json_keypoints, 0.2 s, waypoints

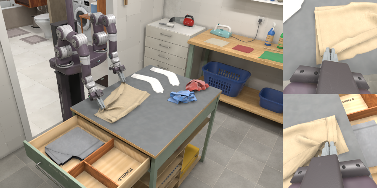R 480 -224 888, 69 -6 -72, -8 -100 0, 6. L 364 134 913, 57 -10 -82, -18 -98 0, 5. Base. Camera 1545 -1256 1911, -49 69 -52, 80 60 4
{"right": {"points": [397.3, -217.3, 974.4, 481.2, -211.4, 887.8, 479.1, -236.9, 887.8]}, "left": {"points": [295.8, 146.6, 1011.0, 361.7, 121.7, 913.0, 366.4, 146.6, 913.1]}, "base": [0.0, 0.0, 0.000]}

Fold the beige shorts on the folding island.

{"right": {"points": [393.5, -217.8, 968.3, 478.5, -211.9, 882.7, 475.9, -239.1, 882.7]}, "left": {"points": [289.0, 146.6, 995.2, 353.2, 120.8, 896.3, 358.4, 147.2, 896.4]}, "base": [0.2, 0.0, 0.000]}
